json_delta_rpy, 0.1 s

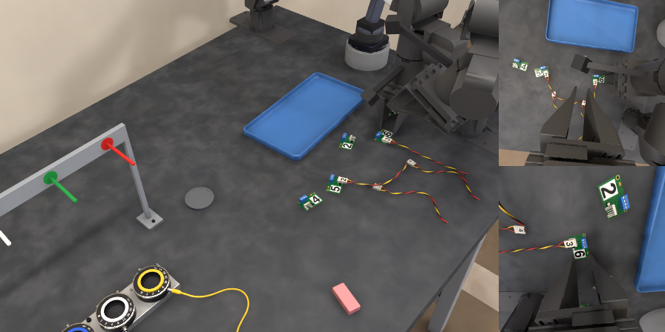R 182 200 13, 5 1 -100, 22 -98 1, 24. L 252 246 139, 5 -48 -87, -100 -7 -2, 18. Camera 871 606 652, -45 -56 -69, -74 67 -5

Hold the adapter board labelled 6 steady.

{"right": {"position": {"x": -0.1, "y": -0.6, "z": 0.5}, "grip": 0.18}}
